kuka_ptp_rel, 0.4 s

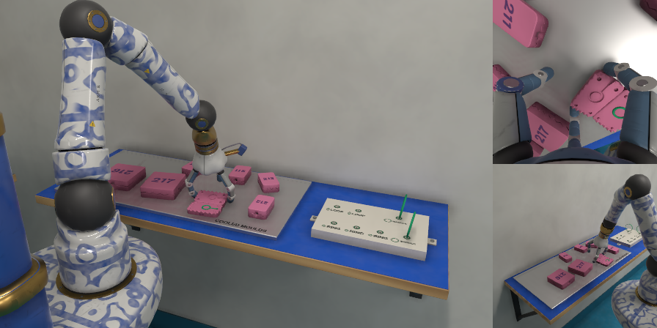R joints -35 20 -55 130 52 30 112, 467 -73 25, 33 4 -94, -93 -12 -33, 87, tips 0 -45 146, 49 27 146, -48 26 147. Torso joints 424. Base. Camera -530 -577 584, 85 35 -40, 38 -92 0

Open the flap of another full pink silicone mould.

PTP_REL {A1 -0.60, A2 -0.33, A3 -0.68, A4 -0.14, A5 -0.81, A6 0.29, A7 0.72}
GRIP(85.3)
SET_thumb({thumb_x 0.0, thumb_y -3.0, thumb_z 0.0})
SET_index({index_x 1.1, index_y 0.8, index_z -0.1})
SET_middle({middle_x -1.5, middle_y 1.5, middle_z 0.0})
